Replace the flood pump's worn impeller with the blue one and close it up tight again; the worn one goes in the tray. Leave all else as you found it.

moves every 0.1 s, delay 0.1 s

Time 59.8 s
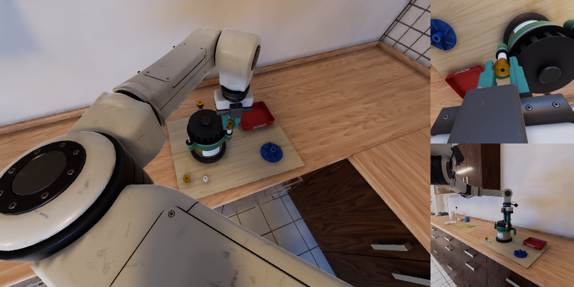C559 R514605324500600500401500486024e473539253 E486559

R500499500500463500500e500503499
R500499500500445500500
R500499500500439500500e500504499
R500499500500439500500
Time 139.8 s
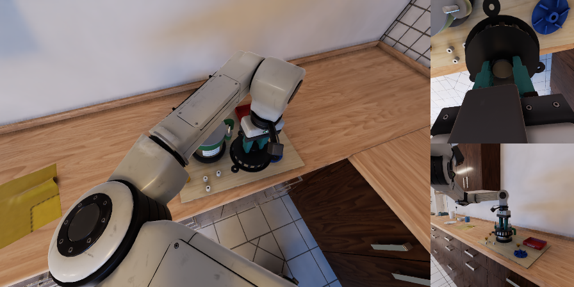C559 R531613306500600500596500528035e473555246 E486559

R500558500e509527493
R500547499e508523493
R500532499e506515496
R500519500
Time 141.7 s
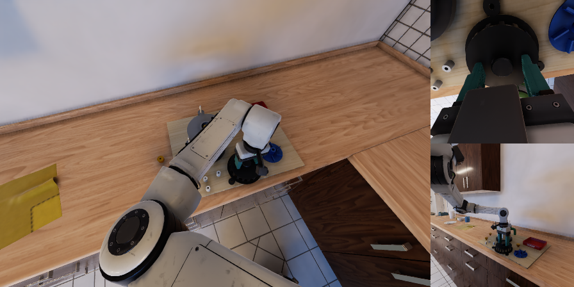C559 R531637306500600500596500528062e478569243 E486559

R492444505e489471506
R484437509e487463506
R475440515
R463452522
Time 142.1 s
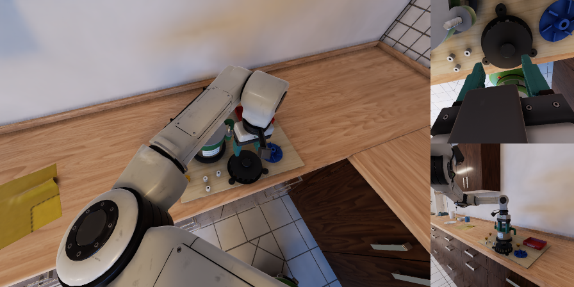C559 R526614309500600500596500528062e474558245 E486559

R452469529
R445485534
R443496535e500488507
R453506528e502494508
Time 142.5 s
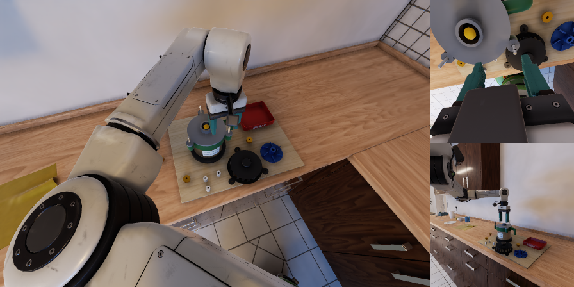C559 R506602321501600500596500528062e471548246 E486559

R470517517e503503505
R485519509
R495512503
hold
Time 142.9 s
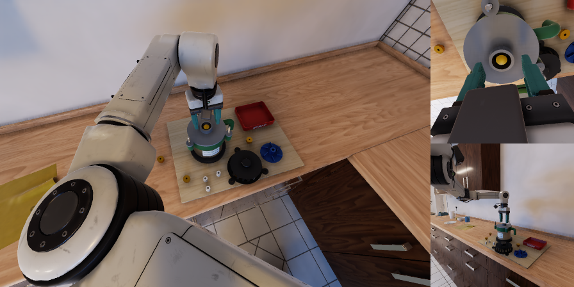C559 R495608328501600500596500528062e472548249 E486559

R500500500
hold
R500500500
R500505500
R500510500
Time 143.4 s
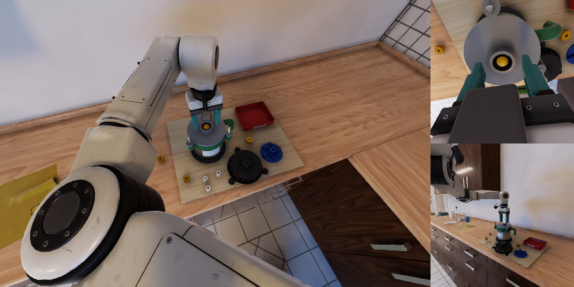C559 R494609328500600500596500528062e473548249 E486559

R501512500
R501511499
R500507499
hold
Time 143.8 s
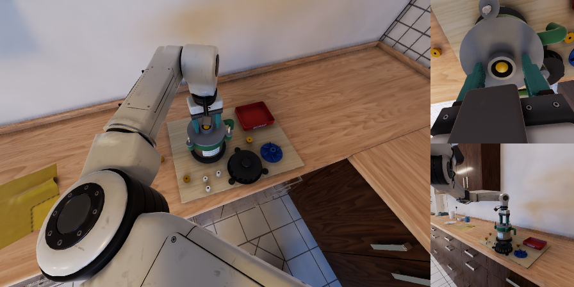C559 R495614328500600500596500528062e473551248 E486559

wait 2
R500500500500500500460
R500500500500500500460
R501499500500500500460
R501499500
R500499500500500500460
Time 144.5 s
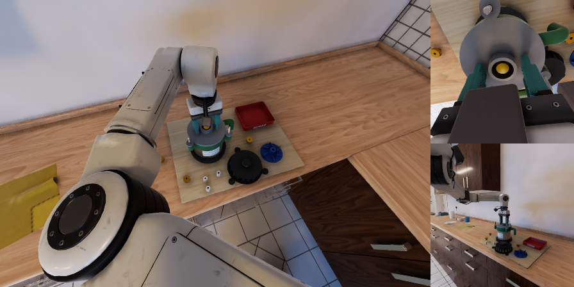C559 R494614328500600500596500528054e473551248 E486559

R500500500500500500460
R500500500500500500490
R500500500500500500490
R500496500500500500490
R500490499
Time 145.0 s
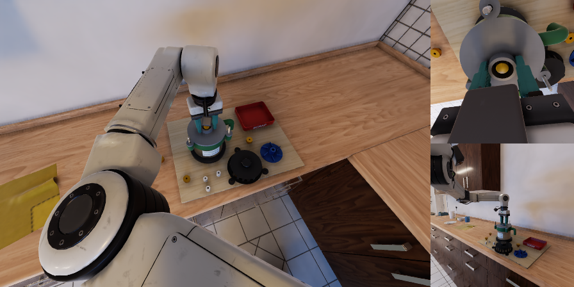C559 R494614328500600500596500528043e473551248 E486559

R500483499
R500481500
R500480501
R500479500e497486501
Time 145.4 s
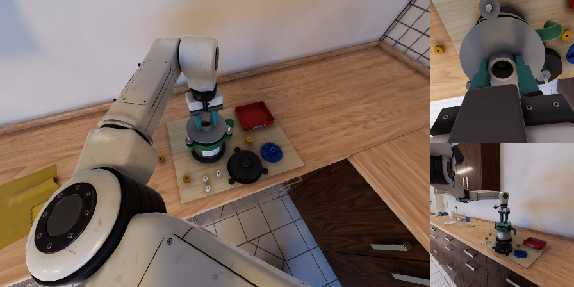C559 R494608328500600500596500528043e473549248 E486559

R497475497
R492470492
R480472482
R465483469e486491465
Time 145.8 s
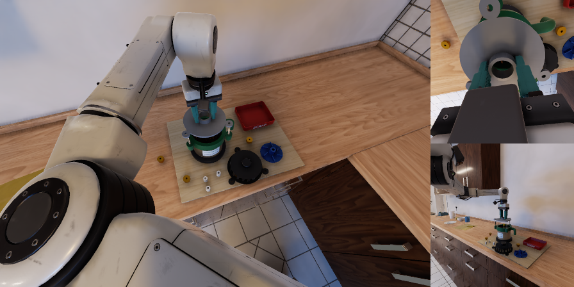C559 R493598327500600500596500528043e471543247 E486559

R455494459e485495454
R451500456e488500452
R452508457e492505454
R453519459e495508456
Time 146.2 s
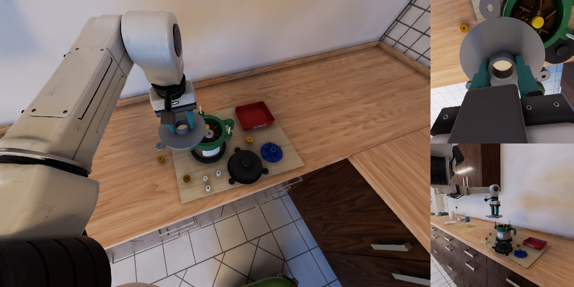C559 R475594312500600500596500528043e465541230 E486559

R458533462e499515462
R464544468e503522469
R470551473e505524477
R472554475e507526481
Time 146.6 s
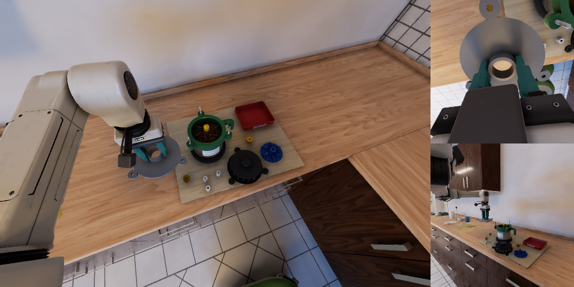C559 R457607296500600500596500528043e464547213 E486559

R474556476e508526486
R475557477e509526490
R480554482e509525495
R488548489e508522501
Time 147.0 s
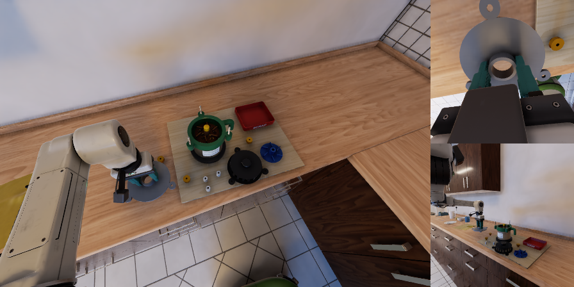C559 R447628287501600500596500528043e468558207 E486559

R495537496
R499524499
R500513500
hold
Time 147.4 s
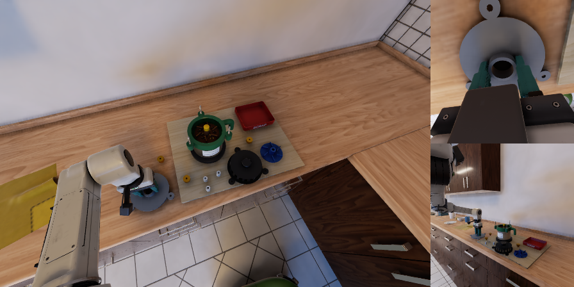C559 R442647283500600500596500528043e471566208 E486559

hold
R500501500500500500513
hold
hold
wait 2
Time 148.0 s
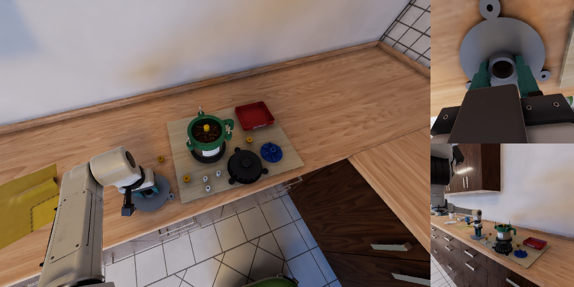C559 R442649283500600500596500528046e471566209 E486559

hold
R501497500
R500484500
R501469501
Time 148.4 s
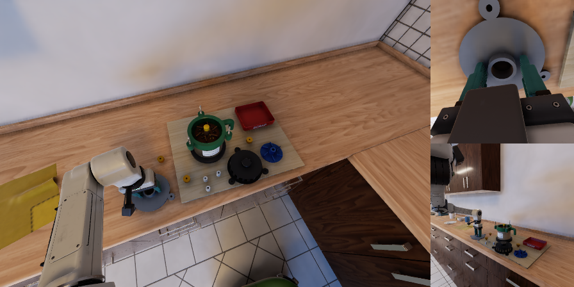C559 R443648283500600500596500528056e471566209 E486559

R508456507e491477495
R517450515
R527448524500501500500
R533451530
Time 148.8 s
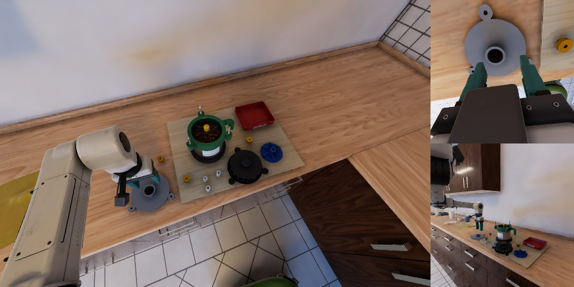C559 R446632286500600500596500528056e468558207 E486559

R535455537
R532460544e496479539
R525471553500501500500e500481551
R519482560e506486559
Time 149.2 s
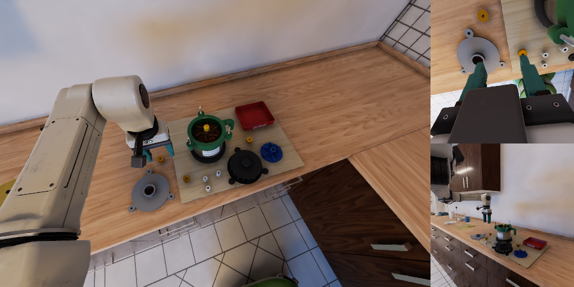C559 R461611304500600500596500527056e465550219 E486559

R525492558500501499500
R535497550500501500500
R550500531
R560501514501501500500e508505518
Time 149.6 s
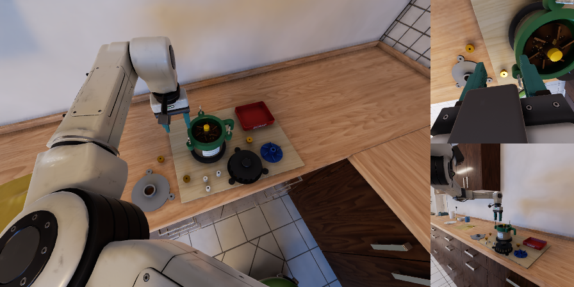C559 R474608326500600499597500526056e470546242 E486559

R553502503e505505509
R539504501e504505507
R521504500
hold
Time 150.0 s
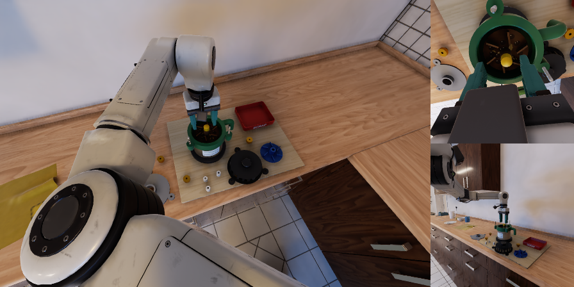C559 R492609328500600500597500525056e472549248 E486559

hold
hold
R500499500
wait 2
R500499500
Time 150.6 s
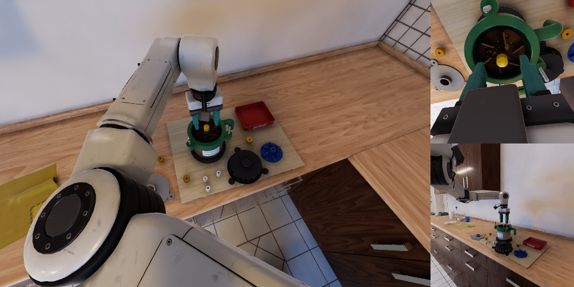C559 R494609328500600500597500525056e473549248 E486559

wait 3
R500505500500500500482
R500510500
R500513499
R500512499
